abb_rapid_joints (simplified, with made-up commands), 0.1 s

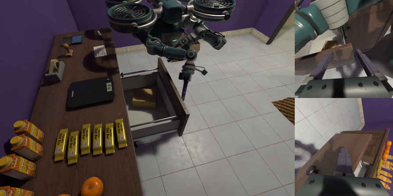R joints 87 -6 -84 48 -143 86 3, 553 -68 734, 63 -35 -69, 51 -48 71, 0. L joints 63 34 -51 127 91 -67 163, 257 -57 795, -1 -82 -58, -98 12 -15, 80. Torso joints 273. Camera 993 -359 1343, -62 14 -77, 24 97 -2
T_ROB_R: MoveAbsJ [86.9,-5.9,-83.7,47.5,-142.7,86.1,2.7], v10, fine, tool0;
T_ROB_R: g_MoveTo 0.0;
T_ROB_L: MoveAbsJ [63.2,33.6,-50.6,127.2,90.7,-67.0,163.5], v10, fine, tool0;
T_ROB_L: g_MoveTo 80.0;
Set_torso [272.6];

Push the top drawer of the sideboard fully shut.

T_ROB_R: MoveAbsJ [86.5,-6.4,-86.1,47.1,-143.9,86.7,5.3], v100, fine, tool0;
T_ROB_R: g_MoveTo 0.3;
T_ROB_L: MoveAbsJ [62.6,33.8,-50.9,127.3,90.2,-66.7,163.1], v30, fine, tool0;
Set_torso [276.2];
